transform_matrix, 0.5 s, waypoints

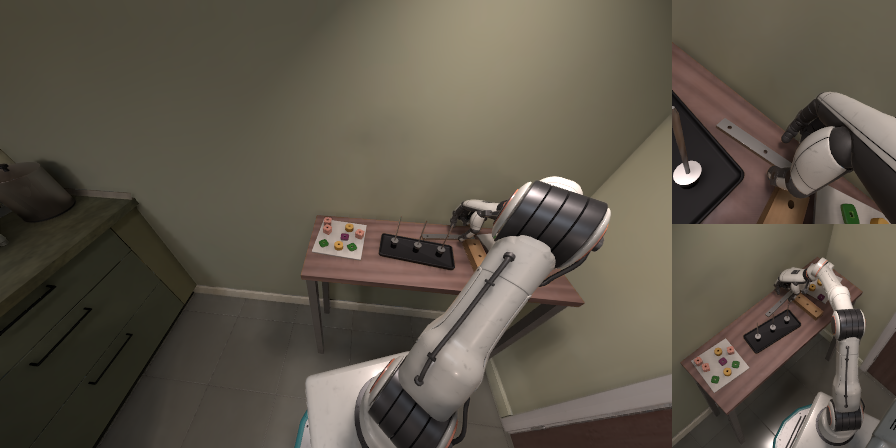R 535 -473 47, 5 13 -99, 99 -12 4, 26, tips 22 38 176, 22 109 178, 9 62 103, -14 58 91, -31 56 82. Base. Camera 22 137 683, 71 -15 -69, -21 -98 0
matrix: 0.109 0.993 0.051 0.535 0.984 -0.115 0.134 -0.473 0.139 0.036 -0.990 0.047; gripper: 0.026; thumb: 0.022 0.038 0.176; index: 0.022 0.109 0.178; middle: 0.009 0.062 0.103; ring: -0.014 0.058 0.091; little: -0.031 0.056 0.082
base: 0.000 0.000 0.000

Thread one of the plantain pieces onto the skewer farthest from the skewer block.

matrix: 0.347 0.935 0.079 0.510 0.924 -0.355 0.141 -0.567 0.160 0.024 -0.987 0.084; gripper: 0.028; thumb: 0.022 0.033 0.177; index: 0.022 0.102 0.178; middle: 0.009 0.062 0.105; ring: -0.014 0.058 0.093; little: -0.030 0.055 0.084
